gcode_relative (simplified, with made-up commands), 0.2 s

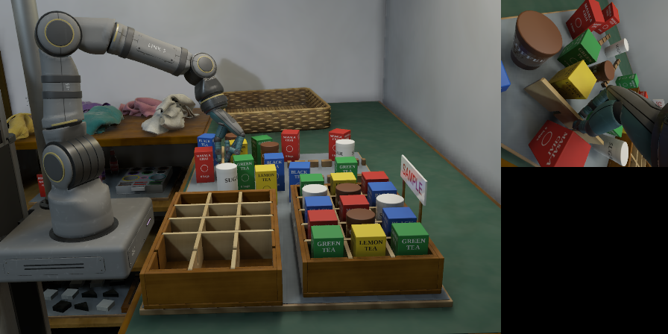R 376 105 61, -28 -27 -92, 96 -10 -26, 0, tips 12 28 105, 14 43 105, 6 37 60. Base. Camera 476 -1046 415, -3 95 -31, 100 2 -4

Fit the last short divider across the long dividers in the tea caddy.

G91 G1 X0.3 Y-2.1 Z33.0 A0.0 B-0.1 C-0.2 S0.0
